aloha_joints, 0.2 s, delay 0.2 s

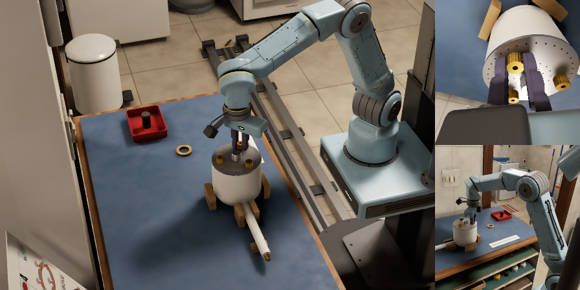R joints -31 22 -15 89 -17 83 129, 529 173 1035, 0 0 -100, -68 74 0, 16. Torso joints 428. Camera 911 1550 2172, -18 -76 -62, -97 26 -3
[-0.546, 0.378, -0.269, 1.558, -0.305, 1.440, 2.244, 0.23, 0.428]

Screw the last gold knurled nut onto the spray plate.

[-0.638, 0.374, -0.392, 1.580, -0.263, 1.434, 2.769, 0.44, 0.428]
